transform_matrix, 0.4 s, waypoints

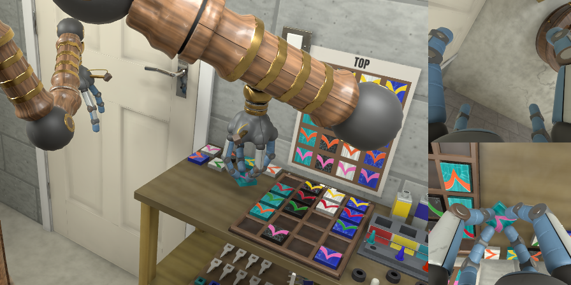R 619 -190 874, 1 0 -100, 54 84 1, 31, tips 0 -25 178, 27 -1 179, 0 26 178, -27 -1 179. L 519 434 855, 0 0 -100, 0 -100 0, 195, tips 0 110 179, 110 0 179, 0 -110 179, -110 0 179. Base. Camera -280 -710 1461, 73 52 -44, 61 -78 10
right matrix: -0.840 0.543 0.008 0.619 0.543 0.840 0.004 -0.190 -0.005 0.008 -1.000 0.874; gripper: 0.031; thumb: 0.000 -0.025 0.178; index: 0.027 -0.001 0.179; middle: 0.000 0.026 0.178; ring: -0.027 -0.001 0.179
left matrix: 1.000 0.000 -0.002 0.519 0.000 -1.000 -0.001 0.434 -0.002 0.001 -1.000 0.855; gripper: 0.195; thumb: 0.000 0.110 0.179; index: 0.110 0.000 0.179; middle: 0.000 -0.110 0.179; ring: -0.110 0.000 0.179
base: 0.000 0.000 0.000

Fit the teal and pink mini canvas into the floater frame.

right matrix: -0.490 0.872 0.005 0.554 0.872 0.490 0.000 -0.249 -0.002 0.004 -1.000 0.873; gripper: 0.017; thumb: 0.000 -0.016 0.174; index: 0.012 0.000 0.172; middle: 0.000 0.013 0.171; ring: -0.012 0.000 0.172
left matrix: 1.000 0.000 -0.001 0.519 0.000 -1.000 0.000 0.434 -0.001 0.000 -1.000 0.854
